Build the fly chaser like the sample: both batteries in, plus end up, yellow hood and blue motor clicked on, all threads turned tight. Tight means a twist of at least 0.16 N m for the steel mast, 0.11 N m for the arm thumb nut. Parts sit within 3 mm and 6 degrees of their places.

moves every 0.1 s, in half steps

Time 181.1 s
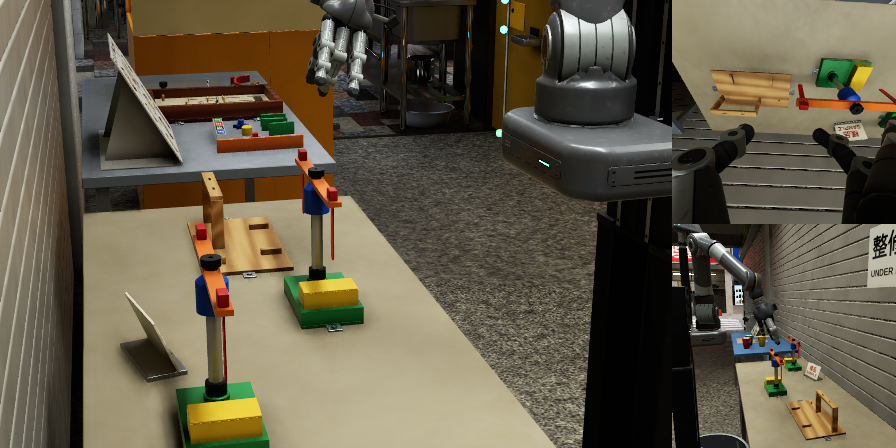C519 R493595740465593492521500402079t500448676i530625657m500550678r470625657e587479696

done
